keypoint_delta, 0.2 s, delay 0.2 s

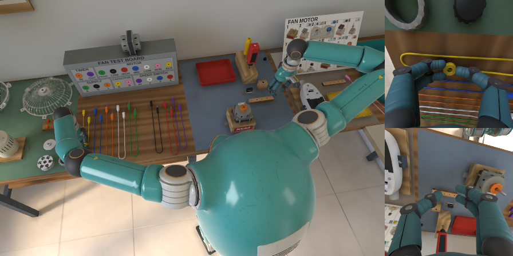R 371 865 720, -1 100 0, -91 -1 -41, 25, tips 0 -22 145, 12 20 147, -12 20 147. L -516 1058 552, 3 100 -6, -15 6 99, 15, tips 0 20 129, 12 -13 131, -12 -12 131. Base. Camera 1068, -1 85 52, 100 1 0

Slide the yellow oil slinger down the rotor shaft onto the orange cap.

R500500500497500498505501502t500500500i500500499m500500499 L557475511503499484498501514t500497499i500503499m500503499 B500500500
